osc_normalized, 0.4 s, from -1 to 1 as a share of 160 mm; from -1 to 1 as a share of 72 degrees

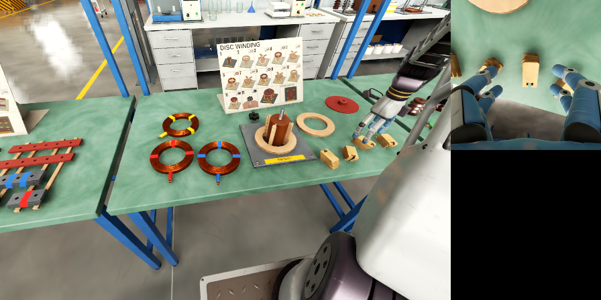R 721 -444 921, 0 1 -100, 38 -93 -1, 87, tips 19 -53 147, 18 50 147, -18 50 147, -18 -50 147. Base. Camera 294 176 1374, 68 -12 -72, -17 -99 0

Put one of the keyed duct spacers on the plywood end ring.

[-0.012, -0.055, -0.040, -0.002, 0.000, -0.032, -0.30, 0.000, 0.036, 0.000, 0.000, -0.003, 0.000, 0.000, -0.001, 0.000, 0.000, 0.001, 0.000, 0.000, 0.000, 0.000]
